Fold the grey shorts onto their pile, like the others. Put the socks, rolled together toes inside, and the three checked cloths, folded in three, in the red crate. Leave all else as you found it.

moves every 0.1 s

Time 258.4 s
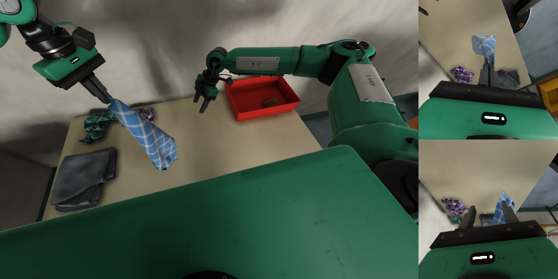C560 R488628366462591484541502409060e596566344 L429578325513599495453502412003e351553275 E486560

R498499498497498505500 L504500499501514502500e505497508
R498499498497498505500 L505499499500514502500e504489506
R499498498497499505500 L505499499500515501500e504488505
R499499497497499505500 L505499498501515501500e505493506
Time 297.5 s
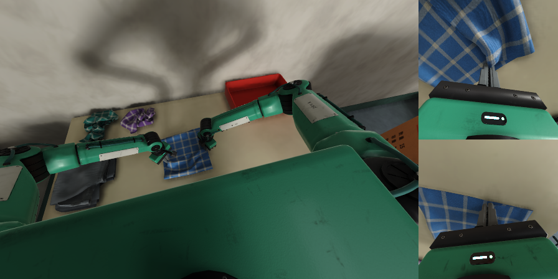C560 R496699347496600497561500421002e577595343 L438699328504600498447500415003e368599284 E486560

R501500500 L497500501
R502501500 L493500503
R502502500 L492501505
R502502500 L493501504
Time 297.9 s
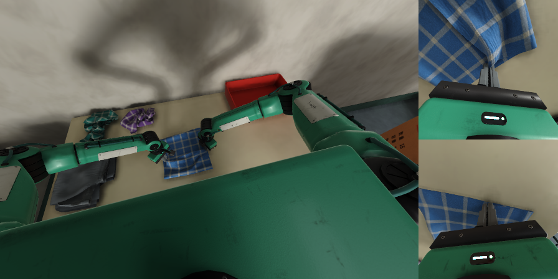C560 R496700347496600497561500421002e577595343 L435700329504600498447500415003e368599284 E486560

L496500502
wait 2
L500499499
hold
R501499499500500500518 L500499499500500500518
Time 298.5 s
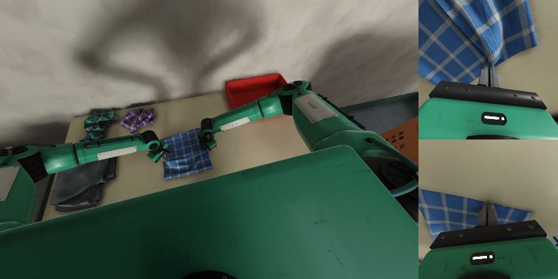C560 R497700347496600497561500421002e577596342 L434700330504600498447500415003e368599283 E486560

L500499500
R500498499500500500526 L499498500500500500534
L499498500
R500498499 L499498500
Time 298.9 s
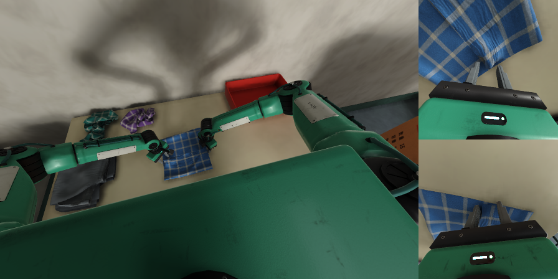C560 R497700347496600497561500421040e577595343 L434700330504600497447500415040e367598283 E486560

hold
hold
hold
R501494500 L500495499
